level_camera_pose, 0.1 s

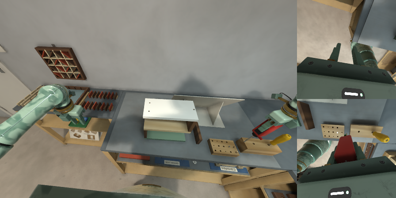R 566 463 257, 0 100 0, 98 0 19, 42. L -373 498 312, 0 100 1, 100 0 -8, 36. Base. Head 5 46. Camera 734, 0 72 70, 100 0 0
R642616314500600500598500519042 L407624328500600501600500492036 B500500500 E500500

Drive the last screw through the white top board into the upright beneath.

R631620314499600501594501535032
